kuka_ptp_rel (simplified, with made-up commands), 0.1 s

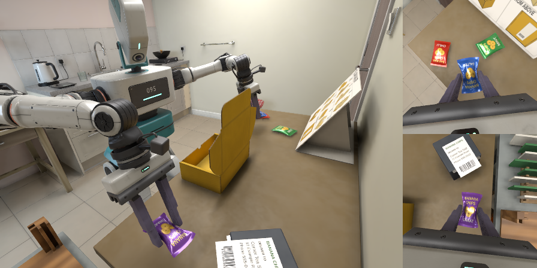R joints 120 50 -119 83 -79 71 28, 594 -348 83, 31 0 -95, 1 -100 0, 48. L joints 109 60 -97 109 -95 101 105, 465 352 85, 16 26 -95, 85 -53 0, 50. Torso joints 217. Camera 849 -502 451, -59 67 -45, 78 63 -7

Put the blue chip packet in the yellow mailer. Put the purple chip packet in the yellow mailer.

R: PTP_REL {A1 0.08, A2 -0.02, A3 0.05, A4 -0.07, A5 0.06, A6 0.12, A7 -0.05}
R: GRIP(47.6)
L: PTP_REL {A1 0.26, A2 -0.10, A3 0.22, A4 -0.17, A5 0.25, A6 0.36, A7 -0.12}
L: GRIP(46.4)
